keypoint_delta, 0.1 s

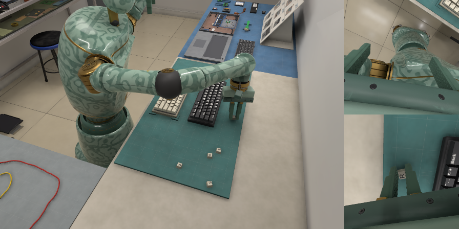R 247 661 657, -1 97 -25, -100 0 3, 15. L -96 405 1121, 0 100 0, -7 0 -100, 110. Base. Camera 697, 0 70 71, 100 0 0

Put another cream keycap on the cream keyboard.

R489470512494501500503501500 L499500500501500501501500501 B500500500
